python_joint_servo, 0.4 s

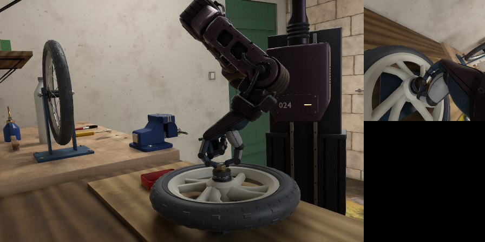R joints 120 8 -136 97 99 -81 149, 500 -94 106, 0 0 -100, 28 -96 0, 6, tips 14 26 90, 16 51 92, 5 38 53, -9 35 47, -18 35 43. Torso joints 637. Base. Camera 1036 119 278, -87 -48 -12, -48 88 -6
arm.servo_j([2.095, 0.145, -2.366, 1.701, 1.720, -1.420, 2.599])
arm.gripper.move(0.006)
arm.move_thumb(0.014, 0.026, 0.090)
arm.move_index(0.016, 0.051, 0.092)
arm.move_middle(0.005, 0.038, 0.053)
arm.move_ring(-0.009, 0.035, 0.047)
arm.move_little(-0.018, 0.035, 0.043)
torso.move(0.637)
base.move(0.000, 0.000, 0.000)

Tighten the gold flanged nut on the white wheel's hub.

arm.servo_j([2.173, 0.201, -2.421, 1.884, 1.502, -1.225, 2.403])
arm.gripper.move(0.010)
arm.move_thumb(0.014, 0.022, 0.091)
arm.move_index(0.016, 0.055, 0.092)
arm.move_ring(-0.009, 0.036, 0.047)
